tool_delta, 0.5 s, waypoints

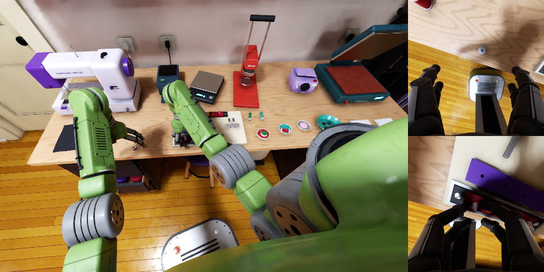R -77 656 408, 6 99 -13, 89 0 45, 19, tips 18 -17 147, 18 17 147, -18 17 147, -18 -17 146. L -323 600 340, 0 100 0, 93 0 37, 126, tips 18 74 147, 18 -74 147, -18 -74 147, -18 74 147. Camera 694, 0 84 55, 100 0 0

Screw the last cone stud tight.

R501494500506501539481t500508498i500489497m500490498r500508498 L500500500
